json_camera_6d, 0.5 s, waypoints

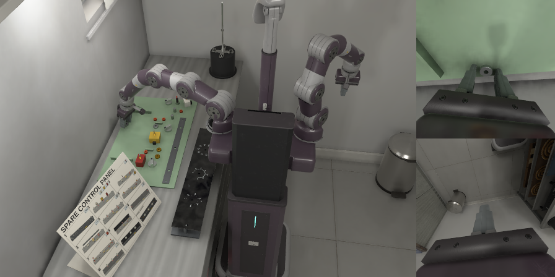R 604 -209 1879, 7 57 82, -99 -9 14, 0. L -437 -85 2224, -18 62 76, -48 62 -62, 42. Base. Camera 2309, -3 -72 -69
{"right": {"position": [0.604, -0.209, 1.879], "rotation": [-0.158, 0.817, -0.554, -0.985, -0.094, 0.143], "gripper": 0.000}, "left": {"position": [-0.437, -0.085, 2.224], "rotation": [0.858, 0.478, -0.185, -0.480, 0.621, -0.620], "gripper": 0.042}, "base": [0.000, 0.000, 0.000]}

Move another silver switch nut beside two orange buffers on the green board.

{"right": {"position": [0.604, -0.209, 1.879], "rotation": [-0.158, 0.817, -0.555, -0.985, -0.093, 0.143], "gripper": 0.000}, "left": {"position": [-0.436, -0.087, 2.222], "rotation": [0.859, 0.478, -0.186, -0.480, 0.621, -0.620], "gripper": 0.018}, "base": [0.000, 0.000, 0.000]}
